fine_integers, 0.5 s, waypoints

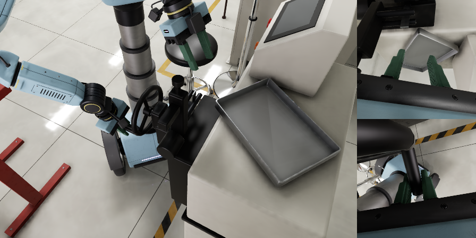R 334 -110 167, -2 32 -95, 68 -69 -25, 19. L 426 118 506, 40 28 -87, -46 89 8, 44. Camera 908 -78 964, -57 16 -81, 29 96 -2
33374,-11016,16742,-26264,-10455,-1455,1860,42579,11762,50635,-6012,25833,2600,4415

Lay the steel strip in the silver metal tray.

34223,-11873,18784,-26276,-10320,-1451,1217,40804,7085,44634,-8765,22044,3788,4415
